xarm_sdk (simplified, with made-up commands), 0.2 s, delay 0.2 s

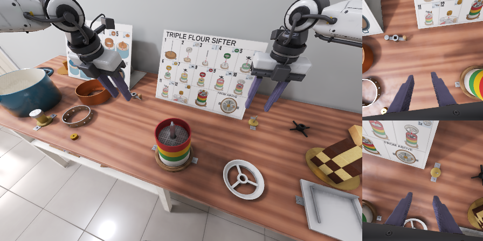R 531 -243 954, 0 1 -100, -21 -98 0, 52. L 545 229 973, 24 -7 -97, -30 -96 0, 44. Base. Camera 149 3 1287, 67 3 -74, 4 -100 0
right.set_servo_cartesian([531.3, -243.5, 953.6, -179.7, 0.2, -12.0])
right.set_gripper_position(345)
left.set_servo_cartesian([545.0, 229.0, 972.8, -179.9, -14.2, -17.3])
left.set_gripper_position(290)
base.move(0.0, 0.0, 0.0)

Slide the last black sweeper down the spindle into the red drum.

right.set_servo_cartesian([546.2, -340.4, 929.9, -179.8, -0.2, -15.3])
left.set_servo_cartesian([544.9, 229.0, 973.0, -179.9, -14.2, -17.3])
